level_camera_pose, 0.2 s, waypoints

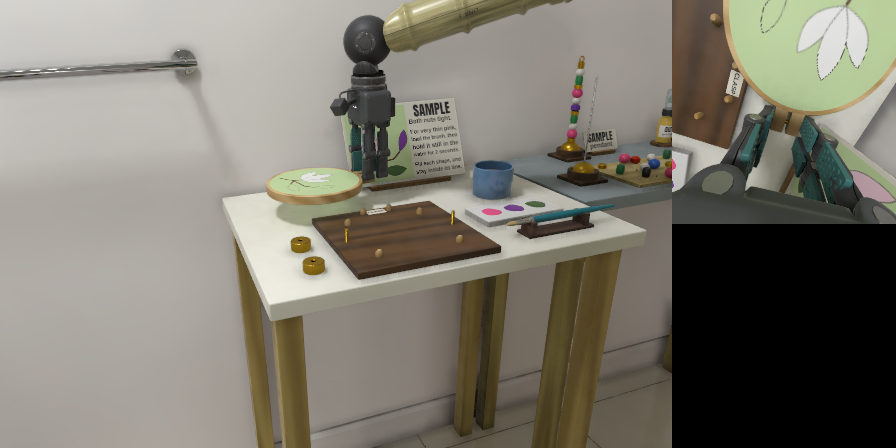R 56 279 996, 0 100 1, -40 -1 92, 35. Base. Camera 351, -1 37 93, 100 3 0
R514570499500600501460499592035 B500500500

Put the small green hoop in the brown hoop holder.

R514569496500600501439499579027
